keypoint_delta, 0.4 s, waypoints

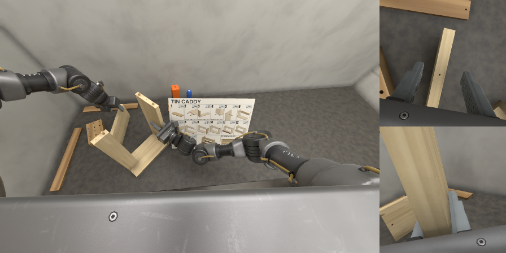R -179 581 387, -79 1 61, 61 1 79, 18. L -412 612 492, 0 95 31, 100 0 0, 54. Base. Camera 764, 0 85 53, 100 0 0

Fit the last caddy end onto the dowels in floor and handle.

R499500500511500515489500487 L498587496500500500500499501
